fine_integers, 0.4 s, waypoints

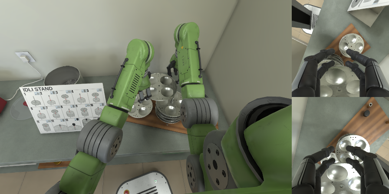R 531 -345 262, 2 -4 -100, -97 -22 -1, 28, tips 18 -22 146, 18 22 147, -18 22 146, -18 -22 147. L 480 -125 260, -1 4 -100, 97 23 0, 28, tips 18 22 147, 18 -22 147, -18 -22 147, -18 22 147. Base. Camera 103 -26 810, 54 -18 -82, -32 -95 0
53114,-34476,26195,24431,-19486,624,2819,1842,-2210,14634,1842,2209,14655,-1842,2212,14636,-1842,-2241,14680,48045,-12542,25996,-19333,-24376,-404,2776,1842,2188,14658,1842,-2189,14685,-1842,-2245,14670,-1842,2197,14696,0,0,0

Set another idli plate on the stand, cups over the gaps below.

47539,-39968,26195,22581,-21533,406,2827,1842,-2214,14632,1842,2230,14649,-1842,2098,14579,-1842,-2057,14577,46578,-18381,25996,-21513,-22553,-371,2805,1842,2216,14641,1842,-2221,14694,-1842,-1988,14590,-1842,2095,14662,-16,42,3
